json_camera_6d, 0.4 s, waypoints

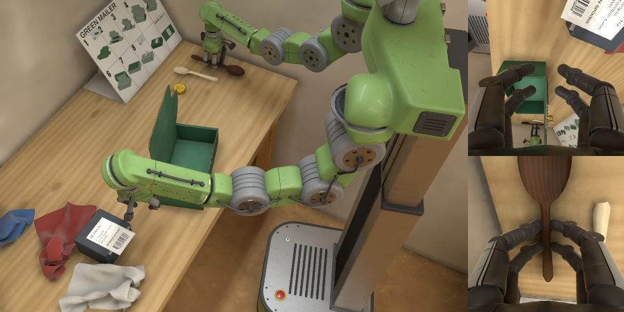R -72 -370 1898, 2 54 84, -45 76 -47, 8, tips 18 -11 146, 18 12 146, -18 13 146, -18 -11 146. L -246 118 1317, 2 35 94, -99 -13 6, 30, tips 18 23 146, 18 -23 147, -18 -23 146, -18 22 147. Base. Camera 2113, 2 -61 -79
{"right": {"position": [-0.072, -0.370, 1.898], "rotation": [0.892, 0.369, -0.262, -0.452, 0.757, -0.471], "gripper": 0.008, "thumb": [0.018, -0.011, 0.146], "index": [0.018, 0.012, 0.146], "middle": [-0.018, 0.013, 0.146], "ring": [-0.018, -0.011, 0.146]}, "left": {"position": [-0.246, 0.118, 1.317], "rotation": [-0.142, 0.929, -0.342, -0.990, -0.128, 0.064], "gripper": 0.030, "thumb": [0.018, 0.023, 0.146], "index": [0.018, -0.023, 0.147], "middle": [-0.018, -0.023, 0.146], "ring": [-0.018, 0.022, 0.147]}, "base": [0.000, 0.000, 0.000]}

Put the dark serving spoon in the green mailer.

{"right": {"position": [-0.074, -0.383, 1.840], "rotation": [0.835, 0.454, -0.313, -0.551, 0.704, -0.448], "gripper": 0.000, "thumb": [0.018, 0.000, 0.142], "index": [0.018, -0.004, 0.139], "middle": [-0.018, -0.003, 0.139], "ring": [-0.018, 0.004, 0.139]}, "left": {"position": [-0.246, 0.118, 1.317], "rotation": [-0.142, 0.930, -0.340, -0.990, -0.128, 0.063], "gripper": 0.030, "thumb": [0.018, 0.023, 0.146], "index": [0.018, -0.023, 0.146], "middle": [-0.018, -0.023, 0.146], "ring": [-0.018, 0.023, 0.147]}, "base": [0.000, 0.000, 0.000]}
